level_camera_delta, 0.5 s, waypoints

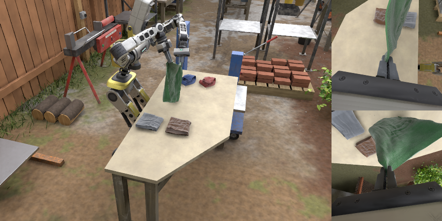R 35 678 1564, 39 89 -24, 45 4 89, 4. L 116 798 1761, -9 74 -67, -95 14 28, 3. Base. Camera 1803, 1 56 83, 100 -1 0

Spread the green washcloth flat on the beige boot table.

R500514512517474497499 L495433548523490485501
